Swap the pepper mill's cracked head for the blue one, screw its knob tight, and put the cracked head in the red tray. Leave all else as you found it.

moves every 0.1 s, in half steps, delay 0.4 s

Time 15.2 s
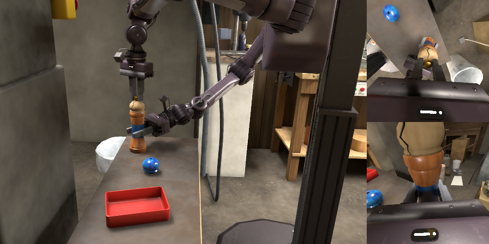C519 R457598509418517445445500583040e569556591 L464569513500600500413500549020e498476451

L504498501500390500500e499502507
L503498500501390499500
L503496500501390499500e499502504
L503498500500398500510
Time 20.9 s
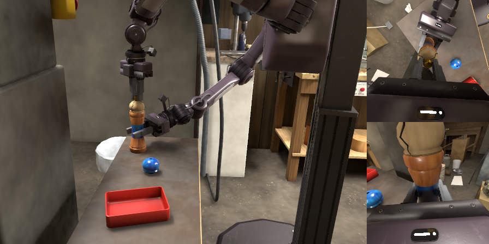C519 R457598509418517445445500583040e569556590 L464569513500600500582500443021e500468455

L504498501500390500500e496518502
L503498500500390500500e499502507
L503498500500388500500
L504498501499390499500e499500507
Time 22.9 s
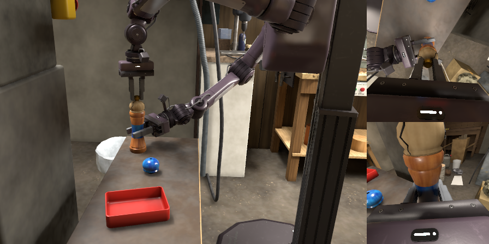C519 R457598509418517446445500583040e569556591 L464569513500600500409500458021e498475452

L503498500500434500509
hold
hold
hold
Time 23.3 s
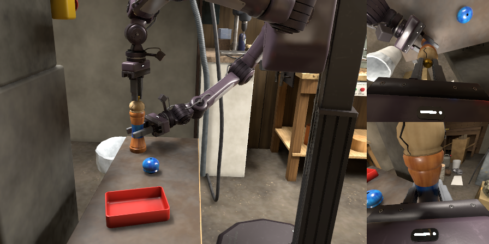C519 R457599509418517446445500583040e569556591 L464569513500600500470500405021e498476451

hold
hold
hold
L503498500500546500500
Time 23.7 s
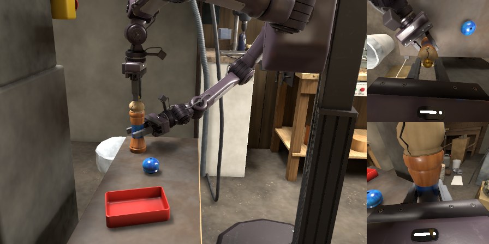C519 R457599509418517446445500583040e569556590 L464568513500600500488500401030e498477451

L503498500500592500500
L504498501500608500500e504480514
L504498501500610500500
L503498503500612500500
L501498501500612500500e505476518
L503498500500610500500
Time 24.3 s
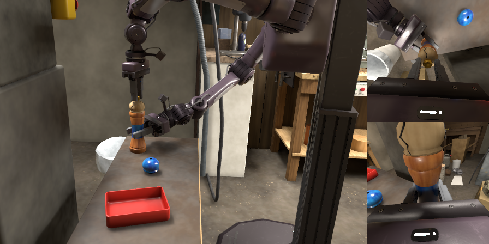C519 R457599509418517446445500583040e569556590 L464568513500600500456500410030e498476451

L503498500500610500500e502490510
L503498500500610500500
L503498500501610501500e499502504
L503498500501610501500
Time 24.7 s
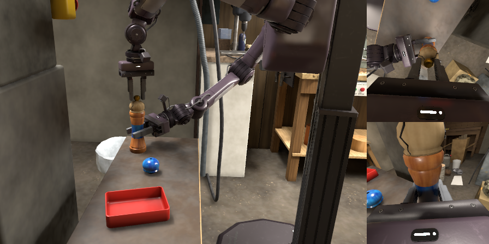C519 R457599509418517446445500583040e569556591 L464569513500600500404500473030e499471454

L503498500500610500500e499504507
L503498500500610500500e497508506
L503500500500610500500
L501498501501610501500e497506503
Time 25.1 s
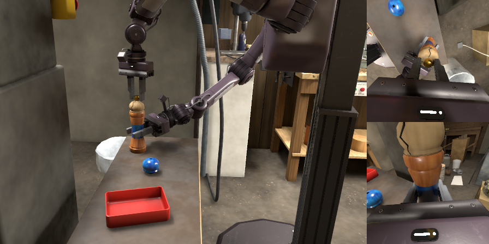C519 R457599509418517446445500583040e569555590 L464568513500600500415500553030e500468454

L503496503501610501500
L504500498500610500500e497504506
L503498500500612500500e497506506
L503498500500610500500e497506506
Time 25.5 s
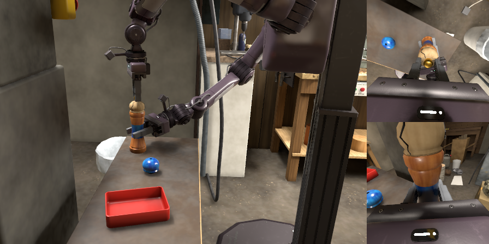C519 R457599509418517446445500583040e569556591 L464569513501600500483500598030e500468455

L503498500500610500500e499504504
L504498501501610501500
L503498500501610501500e499502504
L501498501500610500500e497506506
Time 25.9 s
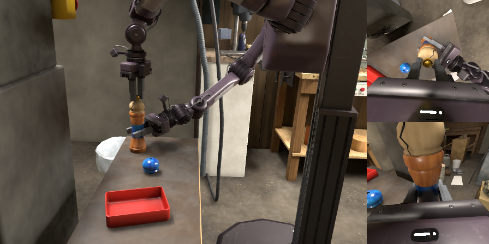C519 R457598509418517446445500583040e569556590 L464569513501600500562499579030e500469454

L503500500500602500500e497508506
L503498500500564500500
L503498500500524500500
hold
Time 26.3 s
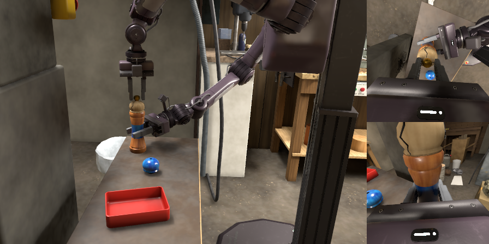C519 R457598509418517446445500583040e569556591 L464568513500600500600500507030e500468454

L503498500500500500470
hold
hold
hold
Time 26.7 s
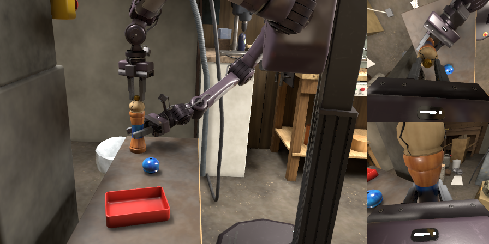C519 R457599509418517446445500583040e569556591 L464569513501600500591500458030e500468454

hold
L504498501
L504498501499492501500
L504498501499452501500
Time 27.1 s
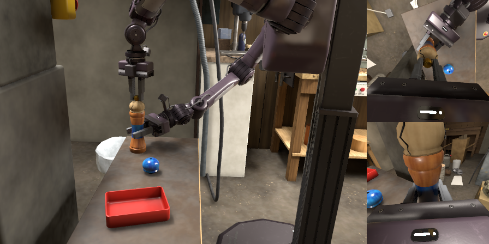C519 R457598509418517446445500583040e569556591 L464569513501600500591500458020e500468454

L503498500500412500500
L503498500500394500500
L503498500500390500500
L503498500500390500500
